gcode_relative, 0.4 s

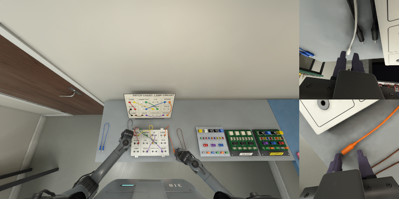R 93 -242 19, 2 5 -100, 96 -29 1, 38. L 146 232 50, -46 34 -82, -58 -81 0, 17. Base. Head 0 69. Camera 216 0 1016, 36 0 -93, 0 -100 0

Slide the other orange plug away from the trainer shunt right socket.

T1 G91 G1 X0.0 Y0.0 Z25.8 A0.0 B0.0 C0.0 S38.3
